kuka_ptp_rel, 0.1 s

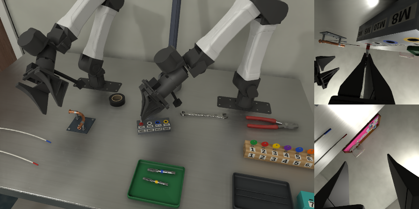R joints -25 -33 154 -1 52 18, 353 -307 117, 88 27 -39, -1 83 56, 75. L joints 61 -2 139 -14 99 8, 273 -38 58, 54 -64 -55, 75 66 -3, 5. Camera 859 136 621, -75 -17 -64, -22 98 0

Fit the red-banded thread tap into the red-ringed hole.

L: PTP_REL {A1 0.00, A2 0.06, A3 0.18, A4 -0.34, A5 0.01, A6 0.00}
L: GRIP(0.0)
